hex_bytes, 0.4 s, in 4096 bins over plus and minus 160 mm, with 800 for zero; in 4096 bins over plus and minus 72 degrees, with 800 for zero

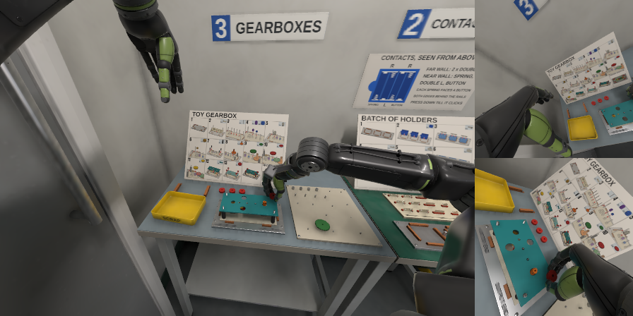R 116 385 429, 3 100 -1, -45 2 89, 16, tips 15 30 124, 23 61 125, 6 62 125, -10 41 57, -22 41 52. L -140 57 390, 0 100 -1, 10 -1 -100, 96, tips 15 12 123, 21 -106 124, 4 -106 125, -13 -107 122, -28 -104 102. Base. Camera 445, 0 50 87, 100 0 0

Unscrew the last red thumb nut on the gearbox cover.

8017F68028067F93E7FB68008008008008008008008008007FC8107F87FD80C7F8800800800800800800000800800800800800800800800800800800800800800800800800800
